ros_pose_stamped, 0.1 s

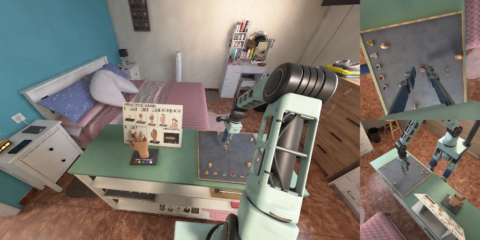R 545 -106 922, -1 6 -100, 100 8 0, 30. Base. Camera 5 142 1543, 76 6 -65, 8 -100 0
pose: {position: {x: 0.5448, y: -0.1057, z: 0.9216}, orientation: {x: -0.678, y: -0.734, z: -0.018, w: 0.023}}
gripper: {position: 0.0296}
base: {forward: 0.0000, left: 0.0000, turn_left: 0.000}

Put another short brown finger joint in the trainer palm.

pose: {position: {x: 0.5484, y: -0.1268, z: 0.9038}, orientation: {x: -0.678, y: -0.735, z: -0.004, w: 0.003}}
base: {forward: 0.0000, left: -0.0001, turn_left: 0.000}
